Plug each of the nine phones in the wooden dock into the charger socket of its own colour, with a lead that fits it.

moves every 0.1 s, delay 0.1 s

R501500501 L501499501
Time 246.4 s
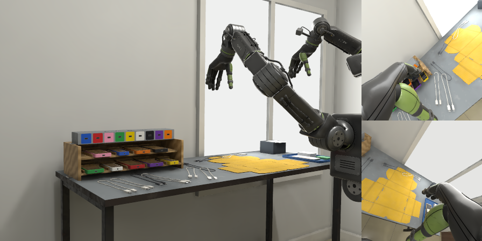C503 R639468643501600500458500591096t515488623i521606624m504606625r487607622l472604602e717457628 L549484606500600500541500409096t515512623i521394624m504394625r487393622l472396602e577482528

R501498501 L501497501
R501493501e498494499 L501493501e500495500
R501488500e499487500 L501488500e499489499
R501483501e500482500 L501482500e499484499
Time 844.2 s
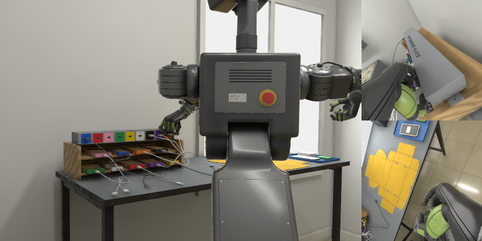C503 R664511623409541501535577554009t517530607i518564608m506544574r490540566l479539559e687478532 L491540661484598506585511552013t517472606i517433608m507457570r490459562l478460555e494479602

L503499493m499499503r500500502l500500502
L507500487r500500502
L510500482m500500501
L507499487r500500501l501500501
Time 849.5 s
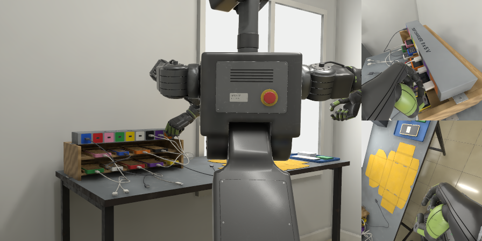C503 R664511622409541501535576554009t517530607i518564608m506544574r490540566l479539559e687477532 L495542657474589538582500557000t518458604i520448607m506455563r490457556l478458551e486472600

L498499500
L499499497
L499498497t501496498i501507496m500500501r500501501l500501501
Lt500504500i499497499m500501506r500502505l501501504
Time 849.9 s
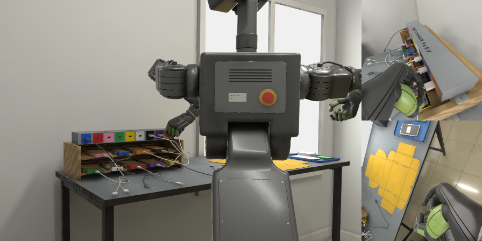C503 R664511623409541501535577554009t517530607i518564608m506544574r490540566l479539559e687477533 L495542656474589538582500557000t518458605i520449607m506455563r490457556l478458551e485471600

Lt500511502i498488500m500502508r500501506l500501505
Lt499513503i497486500m500500506r500502508l501502507
Lt500511503i498488501m500500506
Lt500504500i499496501
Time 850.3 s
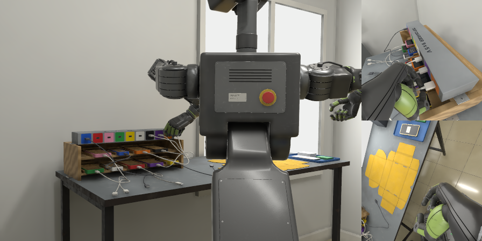C503 R664511623409541501535577554009t517530607i518564608m506544574r490540566l479539559e687478532 L495542656474589538582500557010t517471607i518435607m506456571r490460564l479461558e485471600

Lr500500502
L499499498i500501500
L500496497
L501492495
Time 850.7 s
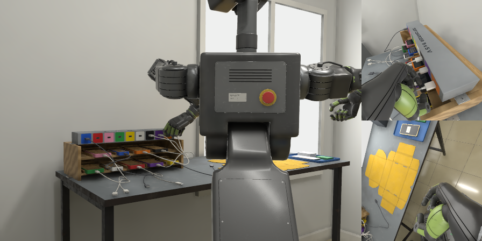C503 R664511623409541501535577554009t517530607i518564608m506544574r490540566l479539559e687478532 L495541656474589537582500557011t518472607i517434608m506457574r490460566l479461559e485471600

L503490493
L505490491
L504493492
hold
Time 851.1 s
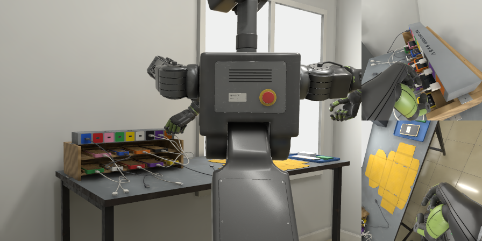C503 R664511623409541501535577554009t517530607i518564608m506544574r490540566l479539559e687478532 L497538653474589538582500557011t518472606i517434608m506457574r490460566l479461559e484468599

hold
hold
hold
L505497490
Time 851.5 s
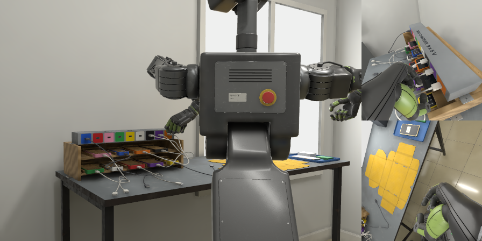C503 R664511623409541501535577554009t517530607i518564608m506544574r490540566l479539559e687478532 L497537653474589537582500557011t518472606i517434608m506457574r490460566l479461559e484467599

L511495481
L512493476500498500500
L509493474500494500500t500503500i500497500
L501495473500485500500
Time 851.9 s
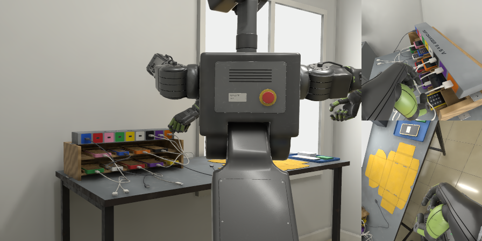C503 R664511623409541501535577554009t517530607i518564608m506544574r490540566l479539559e687478532 L502535644473589537581500559011t518472606i517434608m506457574r490460566l479461559e484465599

L494497472500476500500i500498500
L490499471500472499500e496497498
L487500470500471499500e495492497
L487501470500471500500e489497496
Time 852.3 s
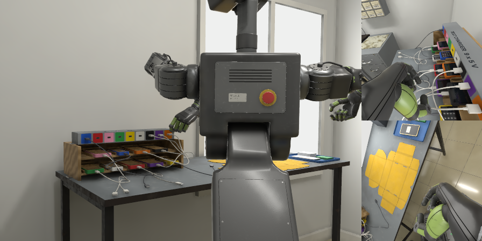C503 R664511623409541501535577554009t517530607i518564608m506544574r490540566l479539559e687478532 L499535632462589525555500584015t518474606i517432608m506457574r490460566l479461559e482465598

L487503470500471500500
L487504471500471500500
L487504471500471500500
L487505471500471499500
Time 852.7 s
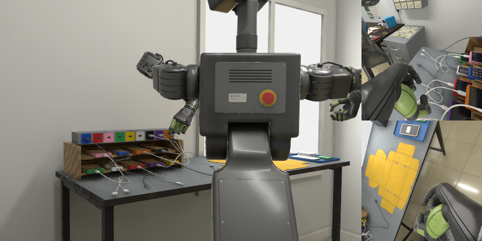C503 R664511623409541501535577554009t517530607i518564608m506544574r490540566l479539559e687478532 L494536618455589506514500599015t518474606i517432608m506457574r490460566l479461559e474464596

L487506471500471499500
L487509472500471500500
L487513474500471500500
L487516475500471500500
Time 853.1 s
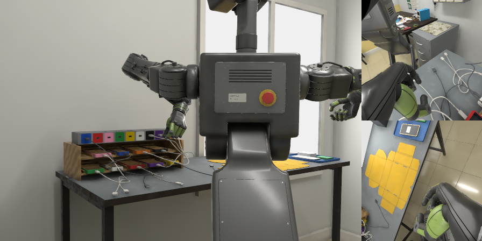C503 R664511623409541501535577554009t517530607i518564608m506544574r490540566l479539559e687478532 L488541604457589484464500593015t518474606i517432608m506457574r490460566l479461559e457468588

L487517474500471500500e464517477
L487516474500471499500e461520471
L487516474501471499500e462522467
L487516474501471500500e463522461
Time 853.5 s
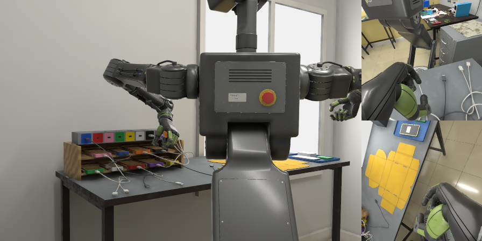C503 R664511623409541501535577554009t517530607i518564608m506544574r490540566l479539559e687478532 L484547594467589468431500572015t518474606i517432608m506457574r490460566l479461559e445474580

L487516474500471500500e467518458
L487517473500471500500e470515454
L487516473500471500500
L488517475501472500500
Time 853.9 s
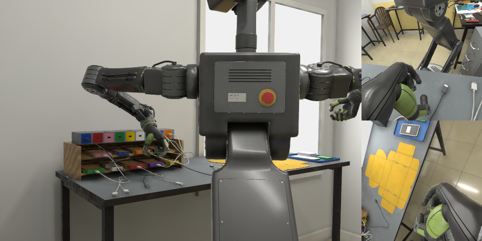C503 R664511623409541501535577554009t517530607i518564608m506544574r490540566l479539559e687478532 L479555582484589457406500535015t518474606i517432608m506457574r490460566l479461559e430482561

L488519477501472500500
L490521481500473500500
L493522486500476499500
L496519491501481500500
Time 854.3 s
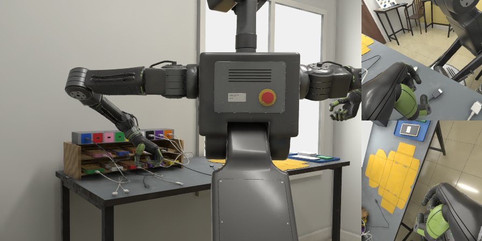C503 R664511623409541501535577554009t517530607i518564608m506544574r490540566l479539559e687478533 L475564573503589454400500493015t518474606i517432608m506457574r490460566l479461559e422486540

L497515494501486500500
L498511495500489500500
L498508497500491500500
L498504498
